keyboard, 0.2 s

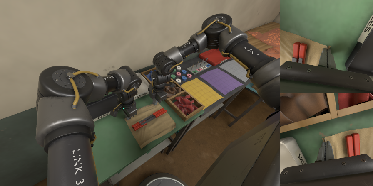R 119 602 473, 0 100 1, 53 1 -85, 2. L -40 602 369, 0 100 0, -60 0 80, 2. Base. Camera 615, 3 74 67, 100 -5 0

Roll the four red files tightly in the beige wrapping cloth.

R> d1 s1 L> d1 s1
